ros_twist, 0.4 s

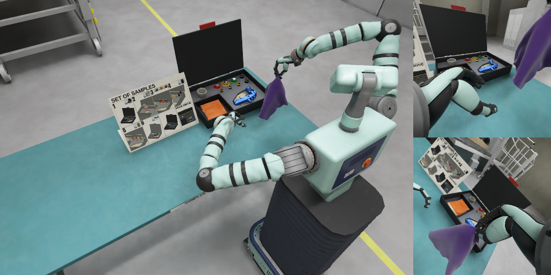R 474 -85 347, -3 14 -99, 97 25 0, 0, tips 14 37 102, 19 47 104, 4 45 103. L 455 127 162, -16 -73 -67, -98 21 0, 50, tips 13 -8 104, 18 -71 105, 3 -71 105. Base. Camera -321 802 1180, 57 -34 -75, -52 -85 0

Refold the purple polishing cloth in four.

right_twist: {linear: {x: 0.002, y: 0.000, z: 0.001}, angular: {x: -0.02, y: -0.01, z: 0.44}}
right_gripper: {position: 0.000}
right_thumb: {thumb_x: 0.000, thumb_y: 0.000, thumb_z: 0.000}
right_index: {index_x: 0.000, index_y: 0.000, index_z: 0.000}
right_middle: {middle_x: 0.000, middle_y: 0.000, middle_z: 0.000}
left_twist: {linear: {x: 0.005, y: -0.014, z: -0.001}, angular: {x: -0.06, y: 0.01, z: 0.04}}
left_gripper: {position: 0.051}
left_thumb: {thumb_x: 0.000, thumb_y: 0.000, thumb_z: 0.000}
left_index: {index_x: 0.000, index_y: 0.000, index_z: 0.000}
left_middle: {middle_x: 0.000, middle_y: 0.000, middle_z: 0.000}
cmd_vel: {linear: {x: 0.000, y: 0.000}, angular: {z: 0.000}}
